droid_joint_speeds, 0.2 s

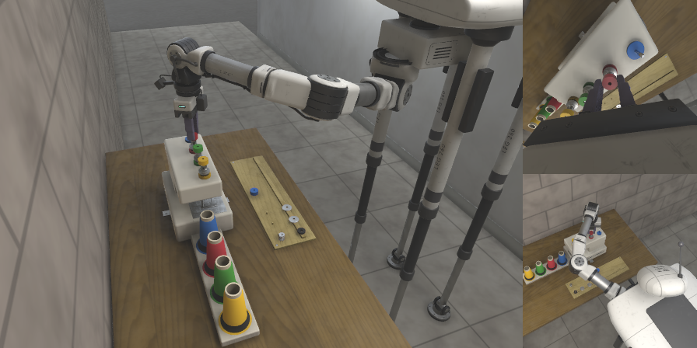R joints -33 104 85 80 77 97 -20, 813 -82 243, 1 0 -100, -48 -88 0, 26. Torso joints 582. Base. Camera 949 869 775, -27 -77 -58, -94 33 0

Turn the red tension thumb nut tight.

[0.00, -0.09, -0.11, 0.00, 0.11, 0.08, 2.07, 0.78, 0.000, 0.000, 0.000, 0.00]
